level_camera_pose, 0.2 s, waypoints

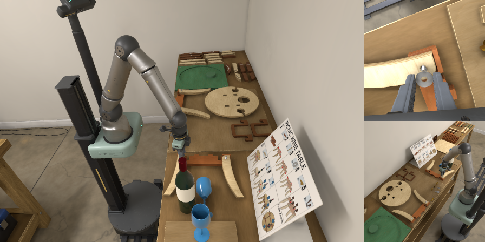R -65 857 824, 1 100 4, 30 -4 95, 24. Base. Camera 929, -5 62 78, 100 8 0
R484714456501600504530496595024 B500500500

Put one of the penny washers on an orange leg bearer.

R483715456500600504530496595020
